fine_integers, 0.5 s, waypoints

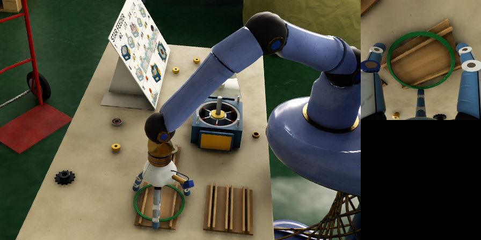R 456 359 20, -1 0 -100, 73 68 -1, 142, tips 0 -82 147, 71 41 147, -71 41 147. Base. Camera 167 1191 980, 22 -76 -61, -95 -31 4
45602,35863,1975,-12516,-28726,63,14210,0,-8181,14701,7133,4130,14678,-7079,4068,14687,0,0,0

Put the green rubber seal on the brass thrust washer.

45637,35895,1975,-12518,-28733,35,12801,0,-7393,14780,6119,3526,14871,-6180,3552,14874,1,-1,0
